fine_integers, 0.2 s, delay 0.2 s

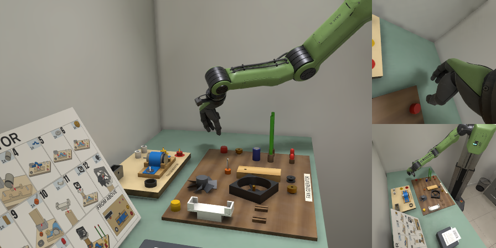R 370 -568 82, -30 1 -96, -8 -100 1, 41, tips 15 18 124, 24 74 126, 6 75 125, -10 40 66. Base. Camera 1016 413 428, -46 -85 -27, -87 49 -3
36995,-56753,8151,-31015,1301,4691,4127,1467,1844,12425,2381,7443,12558,629,7498,12503,-980,4025,6645,0,0,0

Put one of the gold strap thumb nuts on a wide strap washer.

34080,-50313,7102,-30581,5263,3944,4129,1450,1829,12425,2383,7471,12559,631,7539,12504,-979,4024,6654,3,0,-4
